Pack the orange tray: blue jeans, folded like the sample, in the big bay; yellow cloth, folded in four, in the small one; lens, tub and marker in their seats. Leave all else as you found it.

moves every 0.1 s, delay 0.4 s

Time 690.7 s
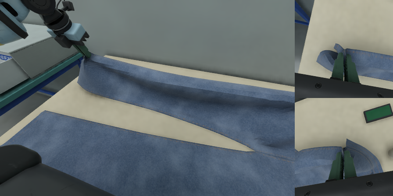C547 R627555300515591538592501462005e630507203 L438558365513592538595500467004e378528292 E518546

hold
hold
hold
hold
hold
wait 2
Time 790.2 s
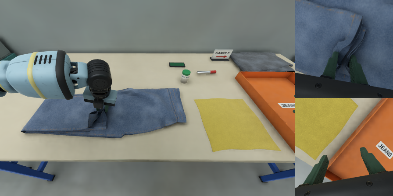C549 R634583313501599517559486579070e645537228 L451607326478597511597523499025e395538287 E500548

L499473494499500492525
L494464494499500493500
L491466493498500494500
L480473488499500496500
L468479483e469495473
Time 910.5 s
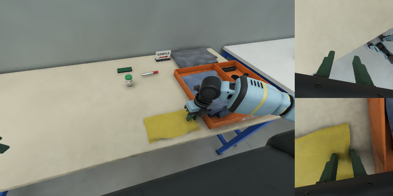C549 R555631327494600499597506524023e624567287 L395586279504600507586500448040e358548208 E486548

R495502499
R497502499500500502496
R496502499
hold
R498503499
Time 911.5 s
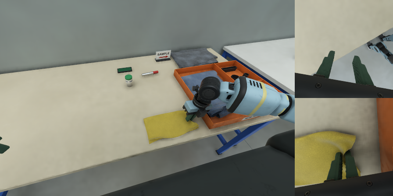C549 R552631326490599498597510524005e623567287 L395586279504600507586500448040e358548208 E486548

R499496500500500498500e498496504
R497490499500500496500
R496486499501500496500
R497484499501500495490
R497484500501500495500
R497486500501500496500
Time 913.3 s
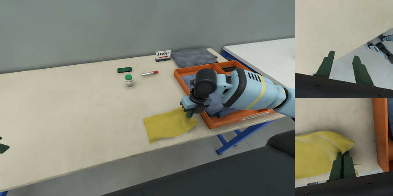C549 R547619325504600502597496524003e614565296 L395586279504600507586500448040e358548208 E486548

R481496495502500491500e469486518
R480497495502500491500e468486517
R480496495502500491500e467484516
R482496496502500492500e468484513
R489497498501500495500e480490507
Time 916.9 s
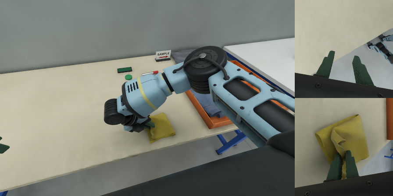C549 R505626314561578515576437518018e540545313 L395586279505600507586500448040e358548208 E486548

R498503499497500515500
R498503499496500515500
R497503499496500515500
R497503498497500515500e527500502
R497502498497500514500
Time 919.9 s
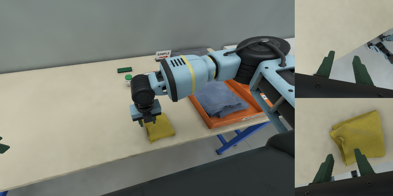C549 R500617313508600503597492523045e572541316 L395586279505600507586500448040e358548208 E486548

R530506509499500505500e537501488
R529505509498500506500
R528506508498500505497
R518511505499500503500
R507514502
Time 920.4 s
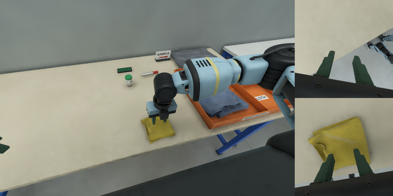C549 R516620317498600500597502524042e594543311 L395586279505600507586500448040e358548208 E486548

R500515500
R500515500
R500512500
R500508500
R500506500
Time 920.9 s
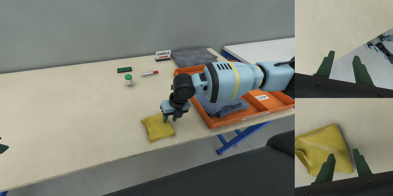C549 R526625320491600497597509524039e603546307 L395585279505600507586500448040e358548208 E486548

R500505500
R500503500
hold
hold
R499502500500500501496
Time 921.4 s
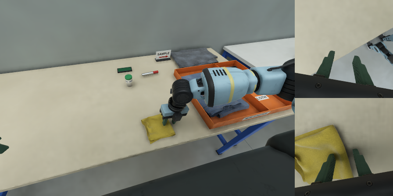C549 R526630320491600497597509524039e602549307 L395585279504600507586500448040e358548208 E486548

R498502500500500501491
R497502499
R496502499499500501496
R496502499499499502500
R496502499499499503495
R496502499500500503500
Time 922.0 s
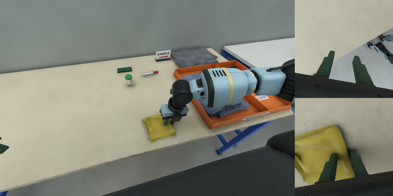C549 R525630320491600498597509524031e602549307 L395585279504600507586500448040e358548208 E486548

R497502499500500503495
R496502499499500503500
R496502499499500503495
R495502499
R496502499499500502495e498498501
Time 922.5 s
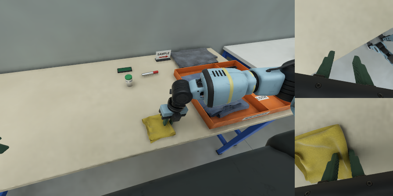C549 R524630320488599497596512524018e602549307 L395585279504600507586500448040e358548208 E486548

R496502499e497498501
R496502499500500501494
R497503499500500500494
R498501499500500500495
R497495499500500499495
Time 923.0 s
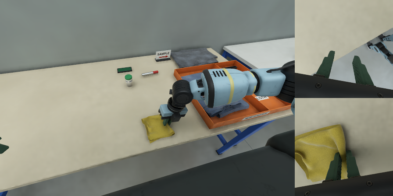C549 R523630320485599496596515524012e602549307 L395585279504600507586500448040e358548208 E486548

R496488499500500498495
R495482499501500497500
R495481498501500497500
R495481499501500497500
R495482499500500497500
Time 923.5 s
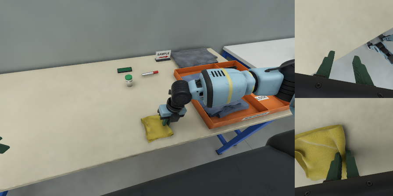C549 R521629319486599496596514524009e601548308 L395586279504600507586500448040e358548208 E486548

R491480498500500497500
R487478498501500497500
R485477498e484484506
R484477497500500498500
R484477497500500497500
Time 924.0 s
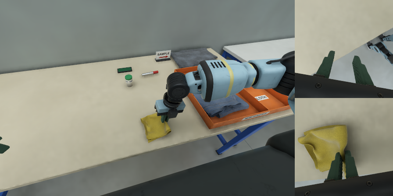C549 R519619319491600497597509524008e597543310 L395586279504600507586500448040e358548208 E486548

R486476499
R494474502500500499500
R502472506
R506471507
R506471507
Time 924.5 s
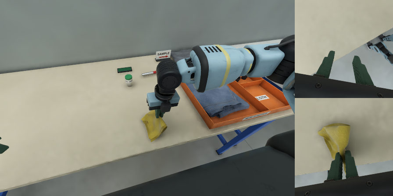C549 R511606317496600498597504524008e588535313 L395585279504600507586500448040e358548208 E486548

R506471508e506484495
R506474508
R504484504
R501495501
hold
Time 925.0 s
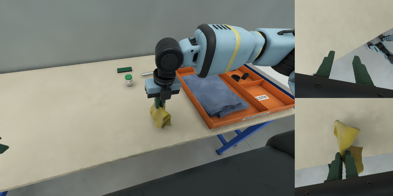C549 R512591320496600498597504524008e591528311 L395585279505600507586500448040e358548208 E486548

hold
hold
hold
hold
hold
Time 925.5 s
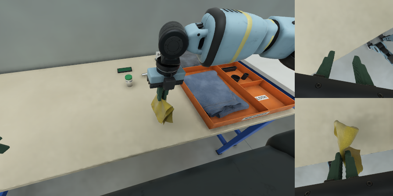C549 R513586322497600498597504524008e591527310 L395586279505600507586500448040e358548208 E486548

hold
R512497503500500501500
R525494507
R531493509500500502500
R530493508
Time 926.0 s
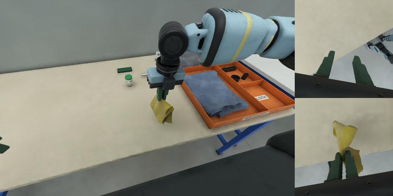C549 R513586322497600498597504524008e591527310 L395586279504600507586500448040e358548208 E486548

R529493507499500502500
R528493508499500502500
R529494508e523501486
R529494508500500501500e522500485
R529493508499500502500e521502485
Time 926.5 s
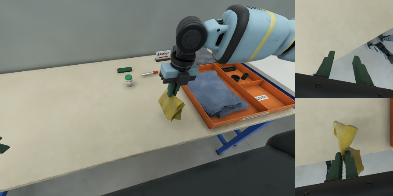C549 R526582326494600498597506524008e605528304 L395586279505600507586500448040e358548208 E486548

R527493508
R517496505
R506499502
hold
hold
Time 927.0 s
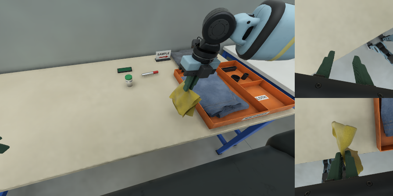C549 R541579330490599497596510524008e617530296 L395586279505600507586500448040e358548208 E486548

hold
B500499500
B500497500
B500495500
B500492500
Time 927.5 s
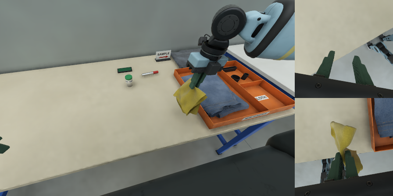C549 R544578331490599497596510524008e617530296 L395586279505600507586500448040e358548208 E486548

B500489500
B500485500
B500482501
B500480501
B500478500
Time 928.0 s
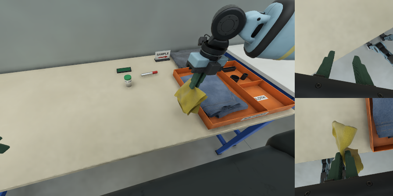C549 R544578331490599497596510524008e618530296 L395586279505600507586500448040e359548208 E486548

B500475500
B500472501
R501500500500500501500 B500470501
B500468500
B500467500
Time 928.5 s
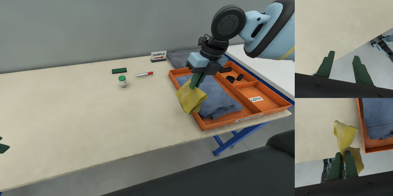C549 R544578331490599497596510524008e619530296 L395586279505600507586500448040e359548208 E486548

B500465501
B500464501
B500462501
B500461501
B500461501
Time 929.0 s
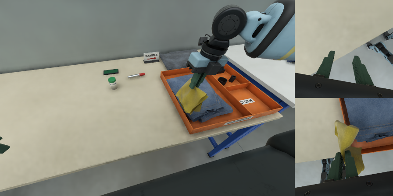C549 R544578331490599497596511524008e619530296 L395586279505600507586500448040e360548208 E486548

B500461500
B500460500
B500460501
B500460501
B500461501
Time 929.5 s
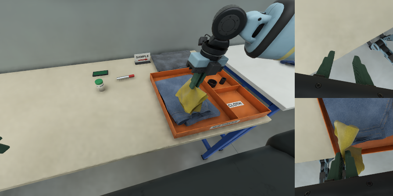C549 R544578331490599497596511524008e620530296 L395586279504600507586500448040e360548208 E486548

B500462501
B500463501
B500464500
B500465500
B500467501
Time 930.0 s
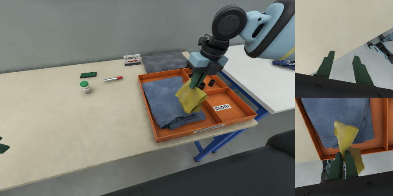C549 R544578331489599497596511524008e619530296 L395586279504600507586500448040e360548208 E486548

B500469501
B500471501
B500473500
B500475500
B500478500
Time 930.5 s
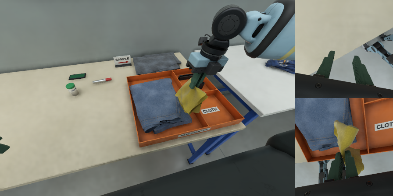C549 R544578331489599497596511524008e619530296 L395586279504600507586500448040e359548208 E486548

B500481501
B500484501
B500486500
B500489500
B500493500
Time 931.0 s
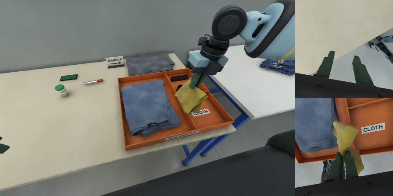C549 R544578331489599497596511524008e618530296 L395586279504600507586500448040e358548208 E486548

B500496500
hold
hold
hold
hold
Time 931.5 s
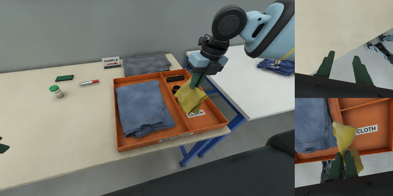C549 R544578331489599497596511524008e617530295 L395586279504600507586500448040e358548208 E486548

hold
hold
hold
hold
hold
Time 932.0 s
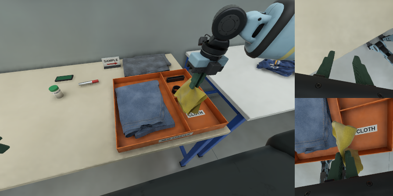C549 R544578331490599497596511524008e618530295 L395586279505600507586500448040e358548208 E486548

hold
hold
hold
hold
hold
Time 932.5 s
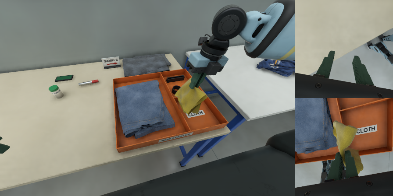C549 R544578331490599497596511524008e618530295 L395586279505600507586500448040e358548208 E486548

hold
hold
hold
hold
hold
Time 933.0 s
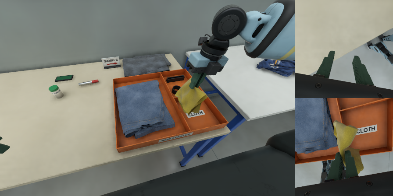C549 R544578331490599497596511524008e618530295 L395586279504600507586500448040e358548208 E486548

hold
hold
hold
hold
hold
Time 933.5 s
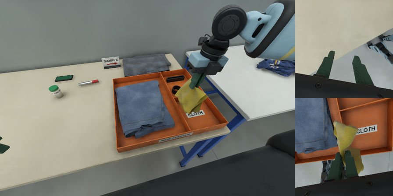C549 R544578331490599497596511524008e618530295 L395586279504600507586500448040e358548208 E486548

hold
R504504501499500506500
R507507502498500511500
R509509502497501513500
R509508501497501514500
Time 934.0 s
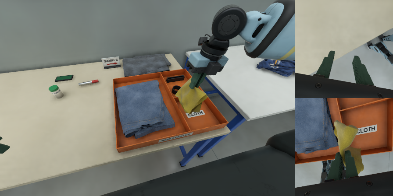C549 R544578331490599497596511524008e618530295 L395586279505600507586500448040e358548208 E486548

R508508502497501514500
R508508502497500514500
R509508502497500514500
R509508502497501513500
R509508502497501513500
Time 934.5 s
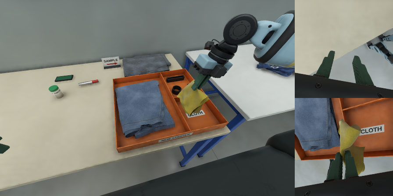C549 R548582332469595493592532522008e627537288 L395586279505600507586500448040e358548208 E486548

R508508502497500513500
R506512501498500508500
R504517501
R502519500
R501519500
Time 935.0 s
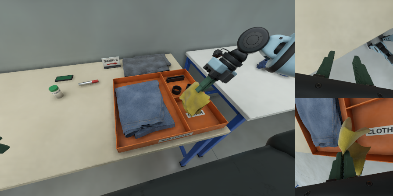C549 R553586333447584488582555519004e633542280 L395586279505600507586500448040e358548208 E486548

R501520500
R502518500
R502511500
hold
hold
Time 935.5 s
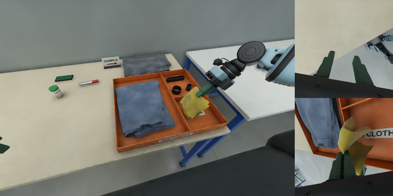C549 R554595333443581487579559518004e633545280 L395586279505600507586500448040e358548208 E486548

R500500500
hold
hold
R499500500
hold
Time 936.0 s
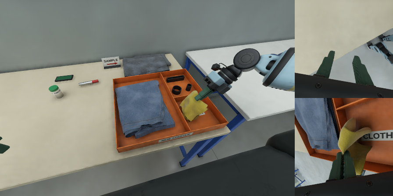C549 R555599333443581487579559518004e633546279 L395586279505600507586500448040e358548208 E486548

hold
hold
hold
hold
hold
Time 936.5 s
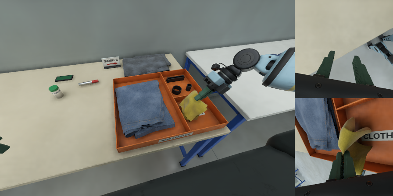C549 R555599333443581487579559518004e633546280 L395586279505600507586500448040e358548208 E486548

hold
hold
hold
hold
hold
